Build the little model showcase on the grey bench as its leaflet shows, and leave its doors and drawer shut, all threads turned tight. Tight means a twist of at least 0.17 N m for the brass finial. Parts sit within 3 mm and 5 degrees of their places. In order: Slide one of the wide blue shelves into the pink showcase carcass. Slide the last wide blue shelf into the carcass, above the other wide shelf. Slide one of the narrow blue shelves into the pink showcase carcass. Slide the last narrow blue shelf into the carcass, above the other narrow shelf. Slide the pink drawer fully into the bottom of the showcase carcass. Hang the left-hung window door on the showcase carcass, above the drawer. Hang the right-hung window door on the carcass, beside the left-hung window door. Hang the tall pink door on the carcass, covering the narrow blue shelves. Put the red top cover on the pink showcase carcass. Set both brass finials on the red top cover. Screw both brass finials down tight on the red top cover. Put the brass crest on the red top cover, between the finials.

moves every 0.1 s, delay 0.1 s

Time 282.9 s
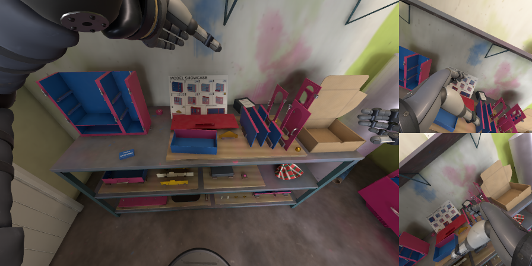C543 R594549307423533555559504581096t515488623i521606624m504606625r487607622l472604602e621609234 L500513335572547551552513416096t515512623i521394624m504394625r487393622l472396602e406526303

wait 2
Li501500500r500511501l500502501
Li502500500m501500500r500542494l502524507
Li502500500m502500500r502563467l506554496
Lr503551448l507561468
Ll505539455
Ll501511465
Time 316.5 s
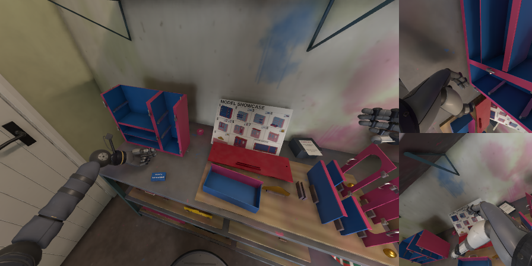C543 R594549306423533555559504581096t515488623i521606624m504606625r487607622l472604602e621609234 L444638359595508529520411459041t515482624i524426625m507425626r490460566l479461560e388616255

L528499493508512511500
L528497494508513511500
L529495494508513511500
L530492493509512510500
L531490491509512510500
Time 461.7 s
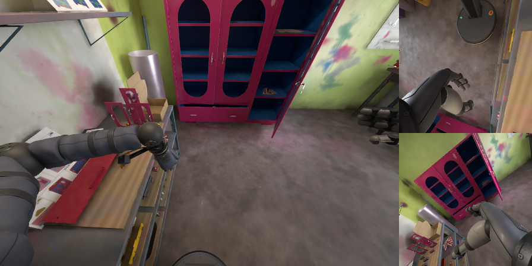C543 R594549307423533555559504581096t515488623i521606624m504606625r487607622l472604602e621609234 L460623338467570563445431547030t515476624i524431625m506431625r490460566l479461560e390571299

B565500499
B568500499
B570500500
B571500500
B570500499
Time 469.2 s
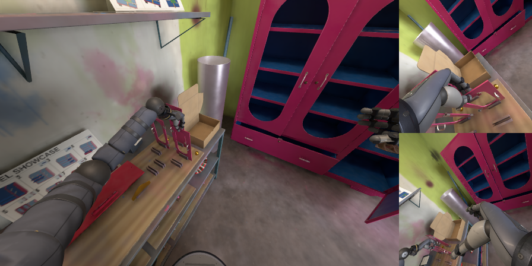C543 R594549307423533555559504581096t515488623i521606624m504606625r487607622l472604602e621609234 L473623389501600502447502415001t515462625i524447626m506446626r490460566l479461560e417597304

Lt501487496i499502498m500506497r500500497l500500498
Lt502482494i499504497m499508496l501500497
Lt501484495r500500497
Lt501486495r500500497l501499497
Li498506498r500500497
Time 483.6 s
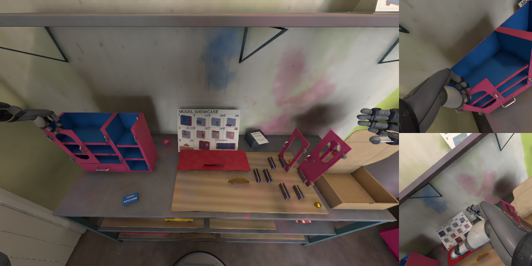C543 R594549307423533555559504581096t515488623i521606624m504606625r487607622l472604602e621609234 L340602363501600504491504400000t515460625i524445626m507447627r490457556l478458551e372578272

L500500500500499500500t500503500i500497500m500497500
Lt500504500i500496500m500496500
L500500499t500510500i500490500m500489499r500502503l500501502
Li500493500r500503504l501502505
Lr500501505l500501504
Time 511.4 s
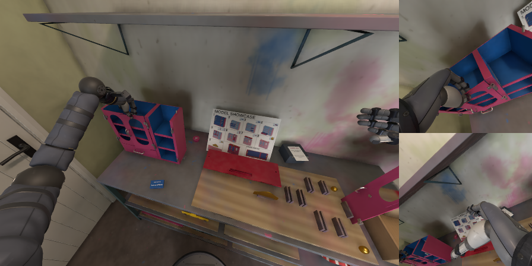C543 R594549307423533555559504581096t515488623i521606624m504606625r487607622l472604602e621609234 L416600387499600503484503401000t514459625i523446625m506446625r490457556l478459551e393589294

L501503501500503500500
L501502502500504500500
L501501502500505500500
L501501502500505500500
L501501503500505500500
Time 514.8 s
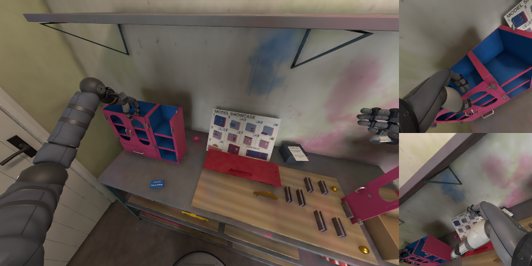C543 R594549307423533555559504581096t515488623i521606624m504606625r487607622l472604602e621609234 L417601389499600503470503405021t515471625i523435625m507435625r490459565l479461559e394588295

L500480500
L500476500
L501476498
L503477495
L506481489
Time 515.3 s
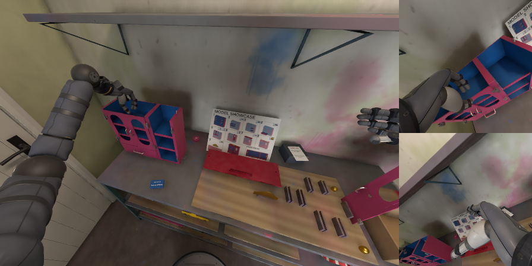C543 R594549307423533555559504581096t515488623i521606624m504606625r487607622l472604602e621609234 L418589388499600503470503405021t515471625i523435625m507435625r490459566l478461560e395582298

L509487481
L514494472499500499500
L518500463
L519503461499499499500
L518504464
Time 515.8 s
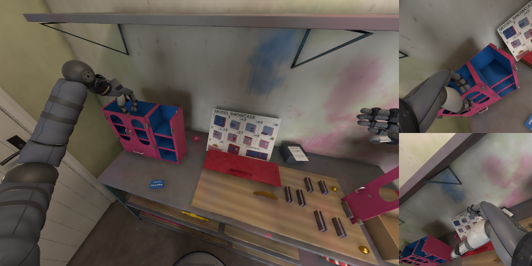C543 R594549307423533555559504581096t515488623i521606624m504606625r487607622l472604602e621609234 L426586373500600503471503404021t515471625i523435625m507435625r490459566l478461560e390586292

L515503472499500499500
L510502481
L505501490
hold
hold
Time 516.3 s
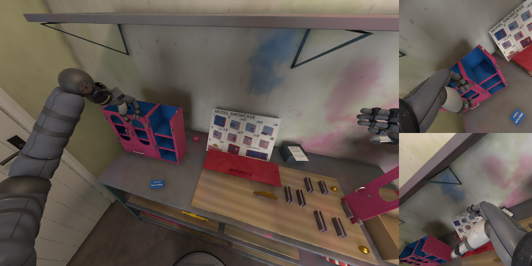C543 R594549307423533555559504581096t515488623i521606624m504606625r487607622l472604602e621609234 L430587363501600502471502404021t515471625i523435625m507435625r490459566l478461560e387589288

L500500500
hold
B500500499
B500500494
B500500487
B500500479
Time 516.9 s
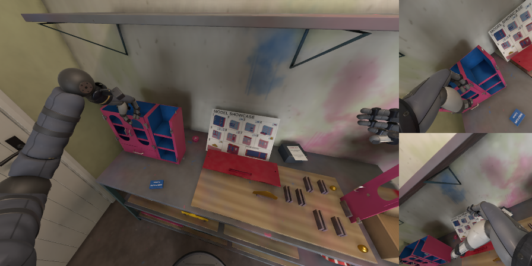C543 R594549307423533555559504581096t515488623i521606624m504606625r487607622l472604602e621609234 L430587363501600502471502404021t515471625i523435625m507435625r490459566l478461560e387589287

L501500500 B500500472
R502500499 B500500466
L501500500 B500500460
L501500500 B500500454
B500500448
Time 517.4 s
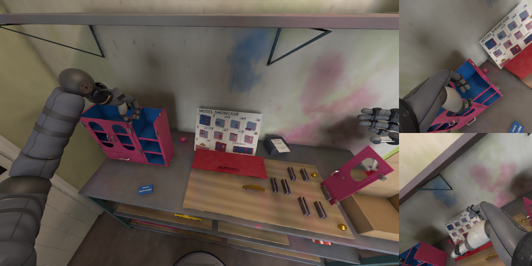C543 R594549307423533555559504581096t515488623i521606624m504606625r487607622l472604602e621609236 L430587364501600502471502404021t515471625i523435625m507435625r490459566l478461560e386589286

L501499500 B500500443
B500500438
R501500499 B500500434
L501500500 B500500430
B500500426
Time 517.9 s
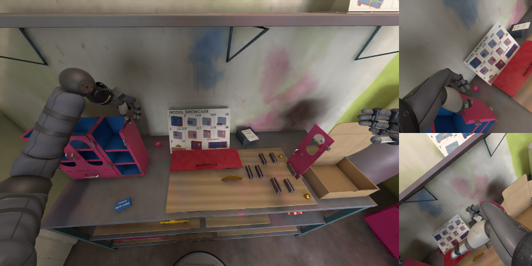C543 R594549306423533555559504581096t515488623i521606624m504606625r487607622l472604602e621609233 L431587364501600502471502404021t515471625i523435625m507435625r490459566l478461560e388589288

B500500422
B500500420
B500500418
R500500499 B500500417
B500500416
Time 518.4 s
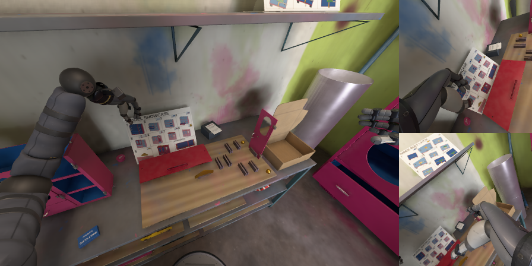C543 R594549306423533555559504581096t515488623i521606624m504606625r487607622l472604602e621609233 L431587364501600502471502404021t515471625i523435625m507435625r490459566l478461560e388589288

B500500415
B500500415
B500500417
B500500419
B500500420
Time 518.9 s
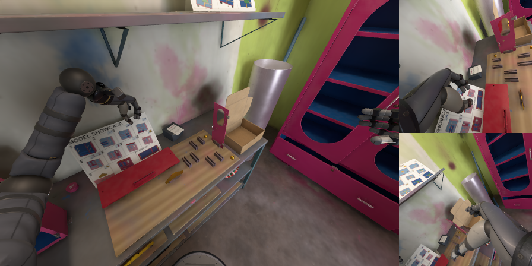C543 R594549306423533555559504581096t515488623i521606624m504606625r487607622l472604602e621609233 L431587364501600502471502404021t515471625i523435625m507435625r490459566l478461560e388589288

B500500422
B500500426
B500500430
B500500434
B500500439
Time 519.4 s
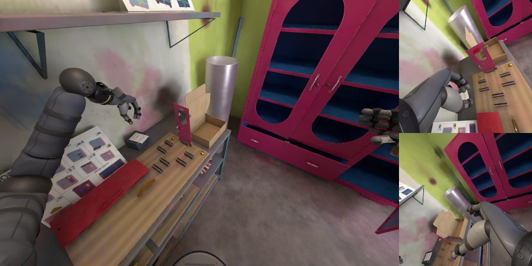C543 R594549306423533555559504581096t515488623i521606624m504606625r487607622l472604602e621609233 L431587364501600502471502404021t515471625i523435625m507435625r490459566l478461560e388589288

B500500444
L499500499 B500500449
R499500500 B500500455
B500500461
L499500500 B500500467
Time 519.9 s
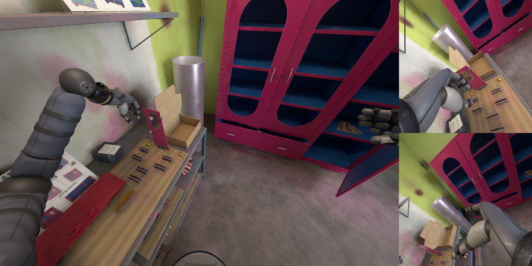C543 R594549306423533555559504581096t515488623i521606624m504606625r487607622l472604602e621609234 L431587364501600502471502404021t515471625i523435625m507435625r490459566l478461560e387589288

R499499501 B500500474
L498500500 B500500481
B500500487
R499500500 L498500499
hold
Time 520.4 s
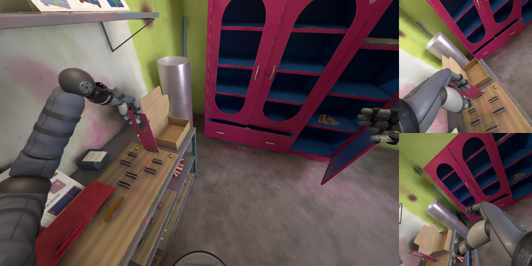C543 R594549307423533555559504581096t515488623i521606624m504606625r487607622l472604602e621609234 L430587364501600502471502404021t515471625i523435625m507435625r490459566l478461560e387589288

R499500500
L500500500
hold
hold
L498501504
L496503510
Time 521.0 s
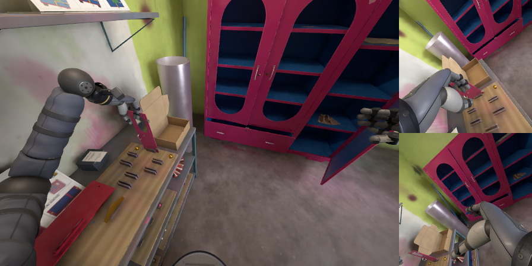C543 R594549307423533555559504581096t515488623i521606624m504606625r487607622l472604602e621609234 L430587363501600502471502404021t515471625i523435625m507435625r490459566l478461560e387589288

L493505519
L490506528
L487509536
L484511542500501500500
L483512545
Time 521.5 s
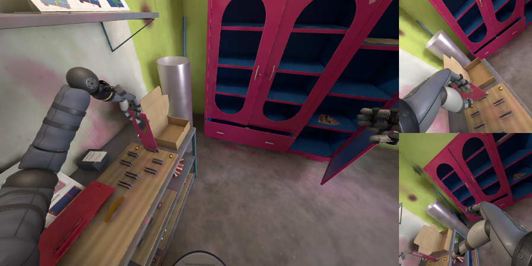C543 R594549307423533555559504581096t515488623i521606624m504606625r487607622l472604602e621609234 L425591378501600501471501404021t515471625i523435625m507435625r490459566l478461560e393587295

L483511545
L486509539
L489508531
L492505522
L494503513501500501500
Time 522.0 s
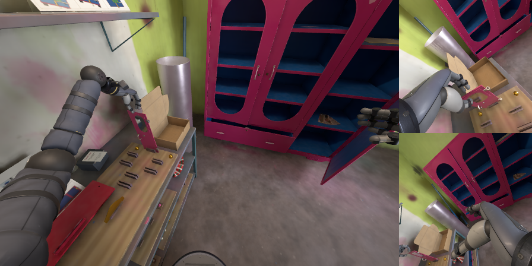C543 R594549307423533555559504581096t515488623i521606624m504606625r487607622l472604602e621609233 L417596398501600501470501405021t515471625i523435625m507435625r490459566l478461560e402580304

L497501506
hold
hold
hold
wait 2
L500500501
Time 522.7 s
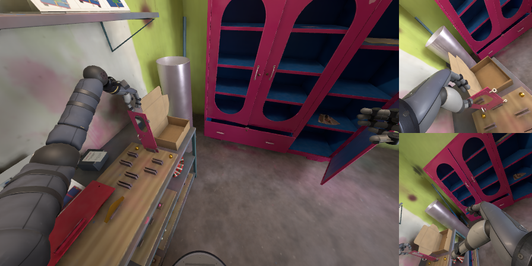C543 R594549307423533555559504581096t515488623i521606624m504606625r487607622l472604602e621609234 L416596401500600502470502405021t515471625i523435625m507435625r490459566l478461560e403579305

hold
L501499500
hold
hold
L500504500
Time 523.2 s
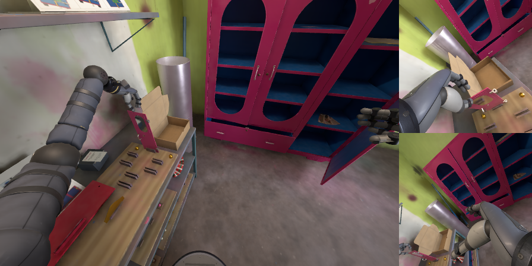C543 R594549307423533555559504581096t515488623i521606624m504606625r487607622l472604602e621609234 L416596401500600502470502405021t515471625i523435625m507435625r490459566l478461560e403579305

L499508500
L499514499
L499518499500501499500
L500520500
L500519500
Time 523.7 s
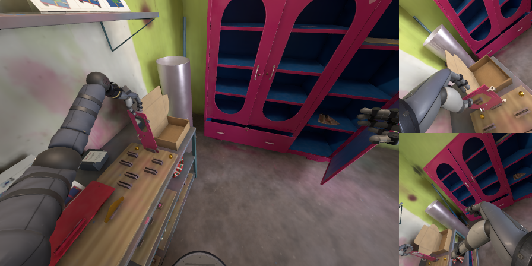C543 R594549307423533555559504581096t515488623i521606624m504606625r487607622l472604602e621609234 L416604401501600501469502405021t515471625i523435625m507435625r490459566l478461560e403583304

L500514500
L500509499
hold
L500501500
hold
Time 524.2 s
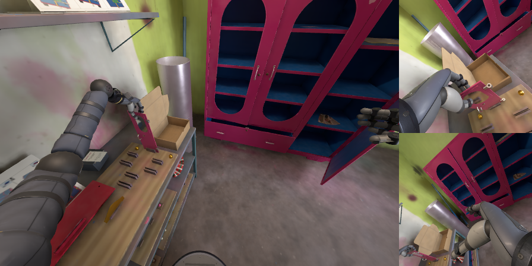C543 R594549307423533555559504581096t515488623i521606624m504606625r487607622l472604602e621609234 L416608401501600502469502405021t515471625i523435625m507435625r490459566l478461560e403585303

Lt500493500i501505500m500505500
hold
Lt500493500i500505500m500505500
Lt500494500i500506500m500506500
Lt500494500i500506500m500505500
Lt500494500i500506500m500506500
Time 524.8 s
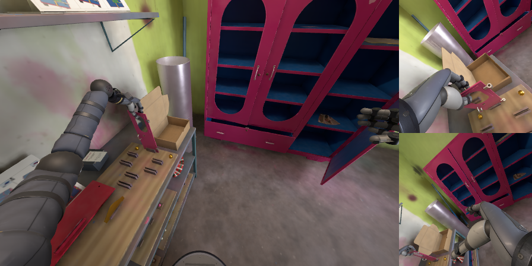C543 R594549307423533555559504581096t515488623i521606624m504606625r487607622l472604602e621609234 L416608401501600502469502405005t515463625i524442626m507443626r490459566l478461560e403585303

Li500506500m500506500
Lt501493498i499503499m499502499
Lt502485494i498505497m499504496r500500498l501499498
Lt503478491i498507496m499507495r500500497
Li498509496m499509495l501500497
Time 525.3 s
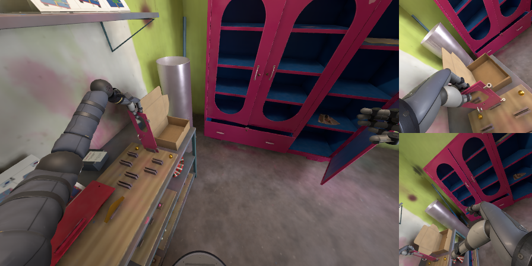C543 R594549307423533555559504581096t515488623i521606624m504606625r487607622l472604602e621609234 L416608401501600502469502405000t515460625i524445626m506445626r490459566l479461559e403585303

Lt502481492i498510496r500500497l500500497
Lr500500497
Lr500500497l500500498
Lr500500497l501499498
L500497500
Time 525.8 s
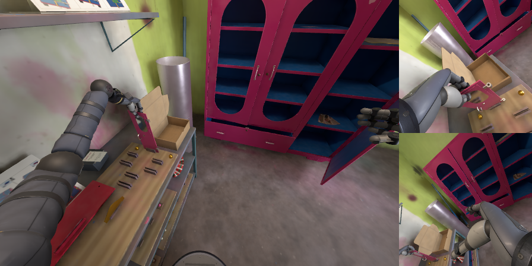C543 R594549307423533555559504581096t515488623i521606624m504606625r487607622l472604602e621609234 L416609401501600501469502405000t515459624i524445625m506445625r490459561l479460555e403585303

L500494500r500499497l500499498
L500488500
L500482499
L501476498r499499498l500499498
L502473496
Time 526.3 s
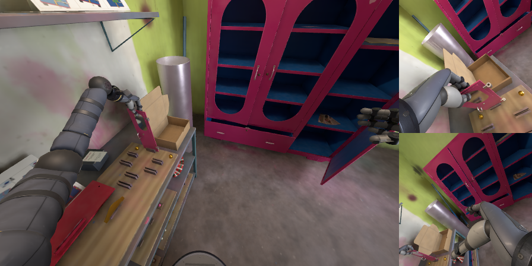C543 R594549307423533555559504581096t515488623i521606624m504606625r487607622l472604602e621609233 L416603401501600501469502405000t514459624i524445625m505445625r490459557l479459552e403582304

L506474491
L511478483500499500500
L517484474500498500500
L522489465500498500500
L526491459500498500500
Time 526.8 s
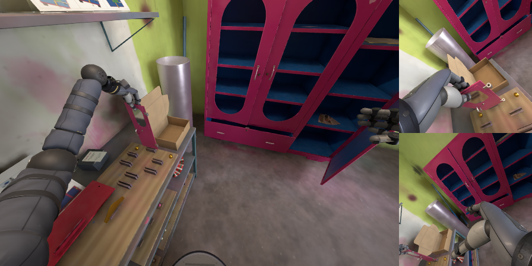C543 R594549307423533555559504581096t515488623i521606624m504606625r487607622l472604602e621609233 L422593392501600502471502404000t514459624i524445625m505445625r490458556l478458551e398584300

L528493456499498500500
L529494455499498500500e488510485
L529494455499498500500
L529494455499498500500
L529494456499497500500
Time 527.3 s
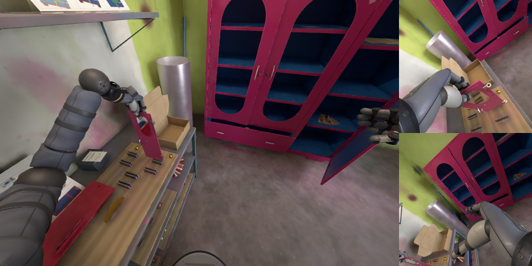C543 R594549307423533555559504581096t515488623i521606624m504606625r487607622l472604602e621609233 L437590368500600502475502403000t514459624i524445625m505444625r490458556l478458551e393590292

L527494459
L524494463499498499500e496497498
L519495471e491488498
L513496481499499500500e489485499
L507498489e493489500
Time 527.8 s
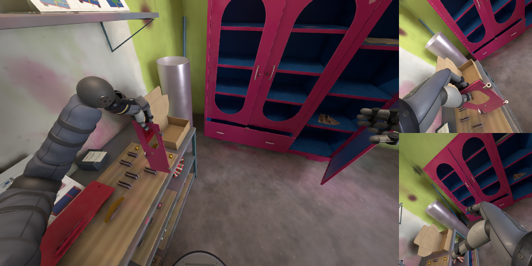C543 R594549307423533555559504581096t515488623i521606624m504606625r487607622l472604602e621609234 L450587349500600502478502402000t514459624i524445625m505444625r490458556l478458551e389588291

Le497495500
hold
hold
hold
B500500501
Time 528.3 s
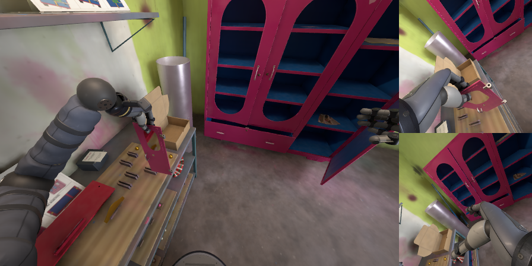C543 R594549307423533555559504581096t515488623i521606624m504606625r487607622l472604602e621609233 L451587347500600501479501402000t514459624i524445625m505444625r490458556l478458551e389587291

B500500506
Lt501482493i497510496r500499500 B500500513
B500500521
L499499499 B500500528
L498499499 B500500535
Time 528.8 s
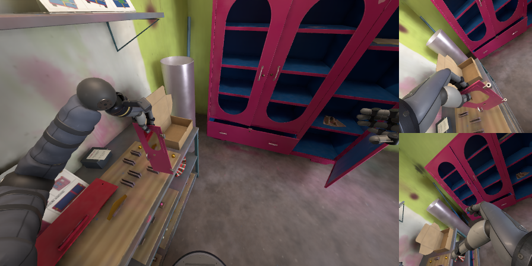C543 R594549307423533555559504581096t515488623i521606624m504606625r487607622l472604602e621609235 L451587347500600501479501402000t514459624i523445625m505444625r490457556l478458551e388587289

R499500500 B500500541
R499500500 B500500547
B500500553
B500500558
R499499500 L499499499 B500500563
